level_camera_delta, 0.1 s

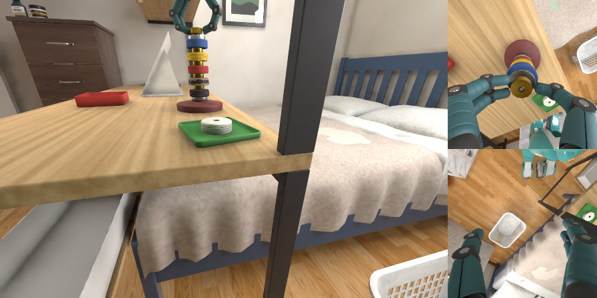R 270 -255 20, 0 100 0, -83 0 56, 126, tips 0 -75 146, 12 74 147, -12 74 147. L -72 -92 575, -1 100 0, 93 1 -36, 35, tips 0 27 130, 12 -26 131, -12 -26 131. Base. Head 34 23. Camera 108, 0 39 92, 100 0 0

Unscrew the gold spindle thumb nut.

R500500500 L500500499499559500499t500501499i500500500m500500500 B500500500 E499500
